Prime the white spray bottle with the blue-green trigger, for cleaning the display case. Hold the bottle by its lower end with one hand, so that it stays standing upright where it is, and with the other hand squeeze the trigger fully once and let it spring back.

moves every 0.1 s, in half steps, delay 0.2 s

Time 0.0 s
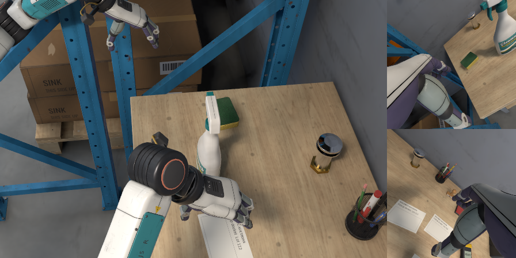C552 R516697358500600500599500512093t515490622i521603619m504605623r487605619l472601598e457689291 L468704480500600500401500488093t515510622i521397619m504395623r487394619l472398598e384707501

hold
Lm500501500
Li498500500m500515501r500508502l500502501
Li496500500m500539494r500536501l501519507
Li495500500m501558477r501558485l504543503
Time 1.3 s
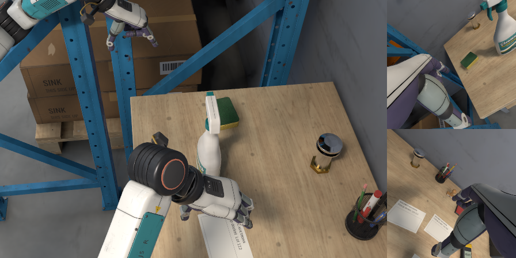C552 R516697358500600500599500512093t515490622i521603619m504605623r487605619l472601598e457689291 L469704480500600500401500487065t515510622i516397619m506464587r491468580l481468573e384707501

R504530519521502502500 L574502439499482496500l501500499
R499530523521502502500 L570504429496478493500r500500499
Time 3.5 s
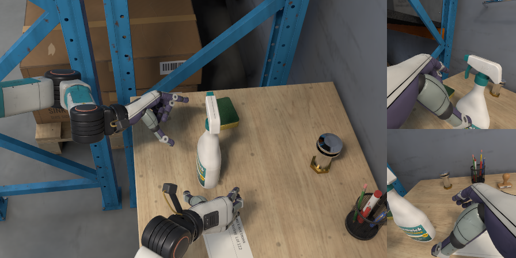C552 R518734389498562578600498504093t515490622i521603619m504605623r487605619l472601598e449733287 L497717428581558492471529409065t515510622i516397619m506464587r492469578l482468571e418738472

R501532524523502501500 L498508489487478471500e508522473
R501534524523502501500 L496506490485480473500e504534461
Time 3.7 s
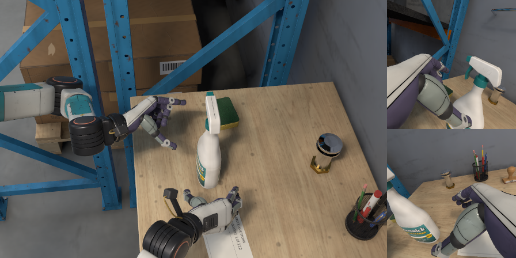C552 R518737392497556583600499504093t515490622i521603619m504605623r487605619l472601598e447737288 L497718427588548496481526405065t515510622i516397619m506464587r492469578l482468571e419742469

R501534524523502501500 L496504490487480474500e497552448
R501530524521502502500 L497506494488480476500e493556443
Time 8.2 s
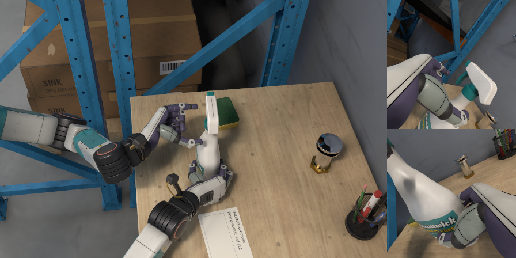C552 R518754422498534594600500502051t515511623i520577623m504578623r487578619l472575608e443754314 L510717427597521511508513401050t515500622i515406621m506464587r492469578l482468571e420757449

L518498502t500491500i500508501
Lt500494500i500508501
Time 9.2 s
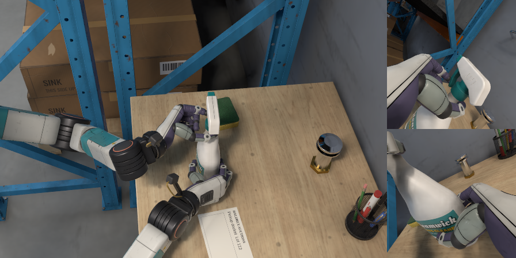C552 R518754422498534594600500502051t516511623i521577623m504578623r487578619l472574608e443754314 L517717428597521509506513401021t517485622i515431622m506466583r492470575l483469567e423755447

Rt499524494r500497500l500499500 Lt498464488i499531489m501501496r500501496l501501496
Lt497461487i492529489m501501496r500501496l501500496
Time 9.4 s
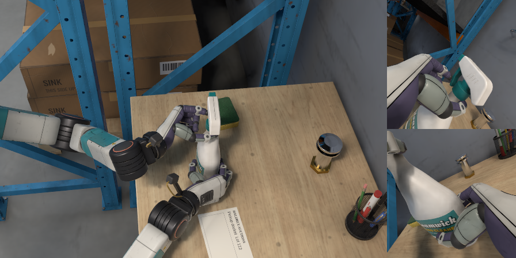C552 R518754422498534594600500503051t517512623i521577623m504578623r487578619l473574607e443754314 L517718428597522508506512401022t521486623i525431623m506467580r492470573l483469564e423755447

R500502494500500500500 Lm500501496r500501496l501500497
R500500494 Lt499460486m500501496r500501496
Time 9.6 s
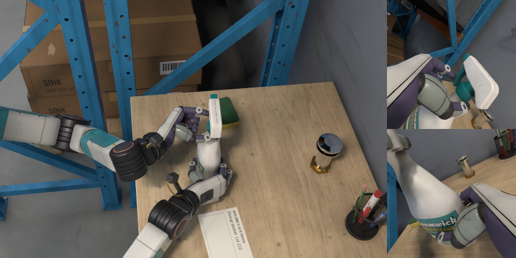C552 R518753423498534594600500502051t517512623i521578623m504578623r487577619l473573607e443754314 L517719428597522508506512401023t522489623i528434623m507467578r492471570l483470562e423756447

Rt498524494 Lt502462486i504528491m500501496r500500496l500500498
Lt502466488i505528491m500500497
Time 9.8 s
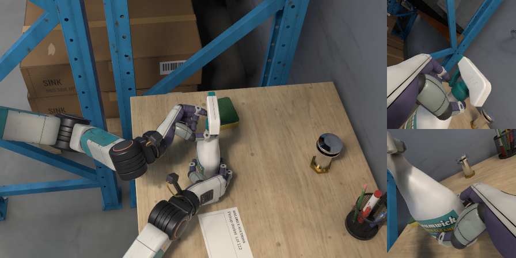C552 R518754422498534594600500503051t516512623i521577623m504578623r487578619l472574607e443754314 L517717428597521509506512401020t517485622i515432622m507468576r492472568l484470559e423755447

Lt502467489i505527492m500500497r500500497l500499499
Lt501469490i504526493m500499498r500500497
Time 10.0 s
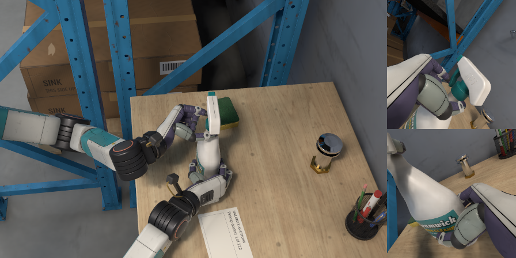C552 R518754422497534594600500503051t516512623i521578623m504578623r487578619l472574607e443754314 L517717428597521509506513401019t517484622i515431622m507469573r492472567l483470558e423755447

Lt500478495i502518496r500500498
Lt499493499i500505499m500500501r500500501
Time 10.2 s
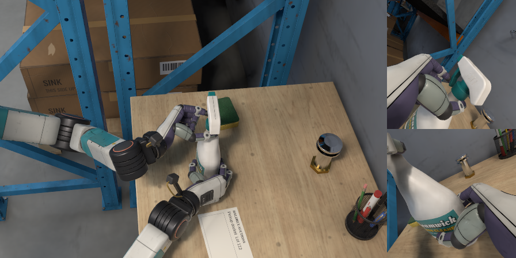C552 R518754422498534594600500503051t516512623i521578623m504578623r487578619l472574607e443754314 L517718428597521509506513401020t518484622i516431623m507468571r492472565l483469557e423755447

Lt500501500i501500500l500501501
Rt497524494l501498500
Lt501498499i501504500
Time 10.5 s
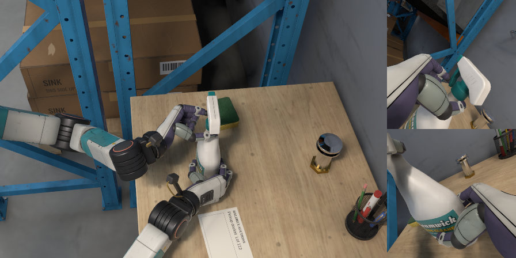C552 R518754422498534594600500503051t516512623i521578623m504578623r487578619l472574607e443754314 L517717428597521509506513401021t517485622i515430623m507468571r492472565l483469557e423755447

Lt501497499i501506500
Lt501499499i501505500
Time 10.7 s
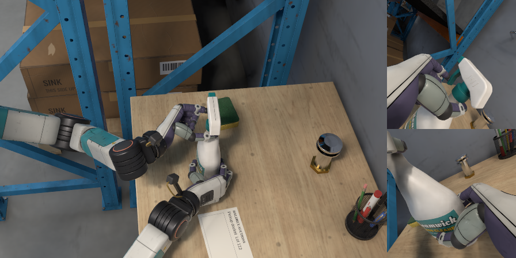C552 R518754422498534594600500503051t516512623i521578623m504578623r487578619l472574607e443754314 L516717428597521509506513401029t517489623i515422623m507468572r492472566l483470558e423755447

Lt500501499i501501500m500499505r500500503l500500502
Lt499502498i500496500m500498509r499499506l500499508
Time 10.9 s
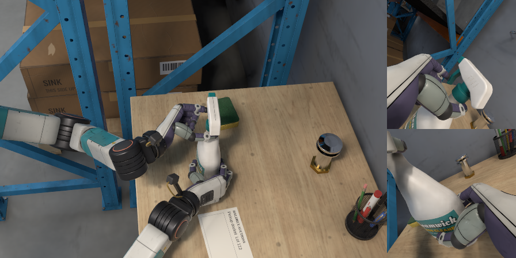C552 R518754422498534594600500503051t516512623i521578623m504578623r487578619l473574607e443754314 L516717428597521509506513401030t517490623i515421623m507468572r492472566l483470558e423755448

Lt498504498i500492499m499498509l500499507
Lt498507499i500488498m499497509
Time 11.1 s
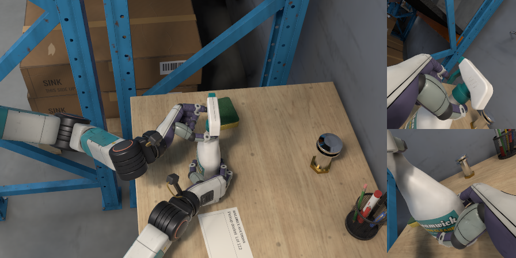C552 R518754422498534594600500502051t516512623i521578623m504578623r487578619l473574607e443754314 L516717428597521509506513401032t517491623i515420623m507468573r492472567l483470558e423755448

Li501487498r500499503l499498505
Lt500503501i501492499m500498504r500499503
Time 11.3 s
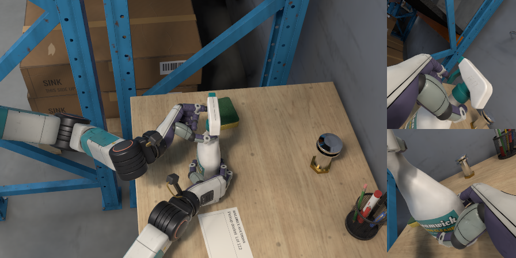C552 R518754422498534594600500502051t516512623i521578623m504578623r487578619l473574607e443754314 L516717428597521509506513401036t516493621i515416623m507467580r492471572l483470563e423755448

Li500499500m500499502r500499503
Lr500499503l500499502
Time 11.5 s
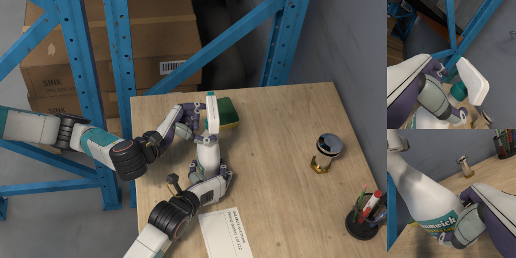C552 R518754422498534594600500502051t515512623i521577623m504578623r487578619l473574607e443754314 L516717428597521509506513401046t515498621i515408621m506465584r492471573l482469565e423755447

hold
Li500501500l501500503
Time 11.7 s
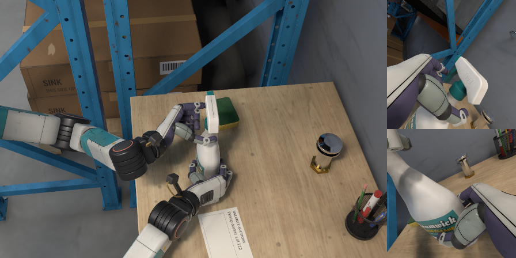C552 R518754422498534594600500503051t515512623i521577623m504578623r487578619l473574607e443754314 L516717428597521509506513401048t515498622i516405621m506464586r492470576l481468568e423755447

hold
Ll500500501
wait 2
Rt498518497i500488499m501494499r501498500l500498500 L477498499t500505500i500496499e493502510
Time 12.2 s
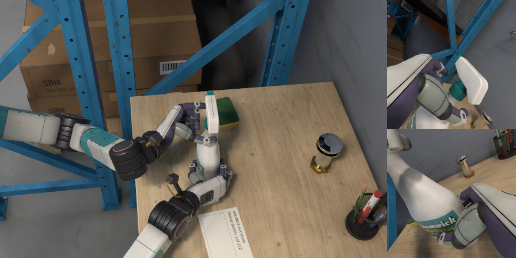C552 R518754422498534594600500503051t515512623i521577623m504578623r487578619l473574607e443754314 L516717428597521509506513401048t515498622i515407621m506464586r492469578l482468570e423755447

Rt499506499i500496500m500498500r500499500l500499500 L452498496t500508500i500492498l501500501e484508515
Rt500499500i500501500m500501500r500501500l500501500 L425500494t500511500i500490497e471522513
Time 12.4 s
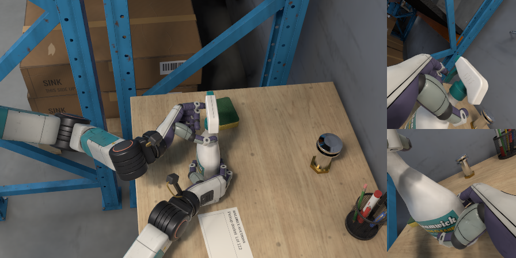C552 R518754422498534594600500503051t515512623i521577623m504578623r487578619l473574607e443754314 L516717428597521509506513401048t515498622i515407621m506464586r492469578l481468570e423755447

L410500492e459542492
Ri500501500m500501500r500501500 L413498492e454554472
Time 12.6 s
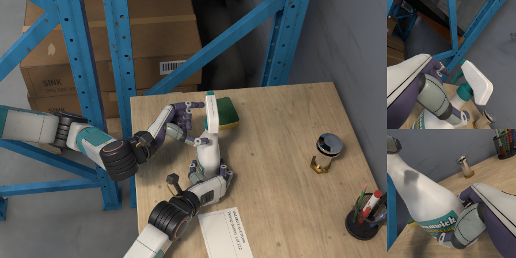C552 R518754422498534594600500502053t515511623i521578623m504579623r488578619l473574607e443754314 L509717428597521509506514401056t515504622i515402620m506464586r492469578l482468570e421756449

R499498496t500500499i500501500m500501500r500501500l500501500 L428498494e457550463
R499492484t500497500i500503500m500503500r500503500l500503500 L458500499e474530475
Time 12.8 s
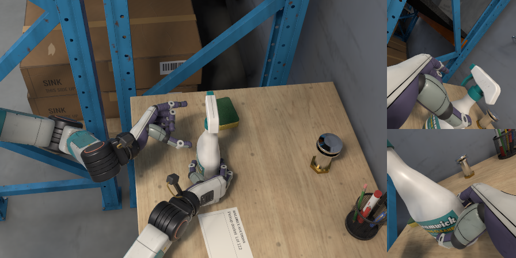C552 R518754422498534594600500502055t515510623i521579623m504580623r487579619l473576607e443754314 L499717427597521509506513401064t515509622i515397618m506464586r492469578l482468571e417760449

R500482467t500495499i500508500m500506500r500507500l500507499 L486500500
R500472448t500493499i500510499m500509499r500510500l500511497
